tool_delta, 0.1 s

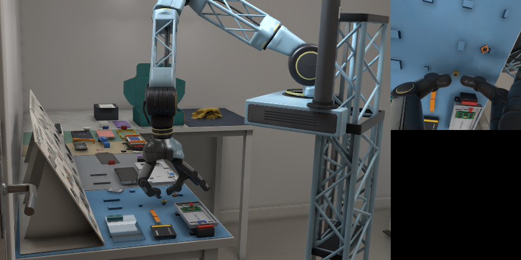R -78 501 1437, 4 100 2, 91 -4 41, 16, tips 0 -21 158, 30 125 157, 0 19 160, -30 125 157. Base. Camera 1336, 1 21 98, 100 -3 0

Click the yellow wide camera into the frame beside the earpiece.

R499500502500500504499t500500500i500499500m500500500r500500500 B500500500
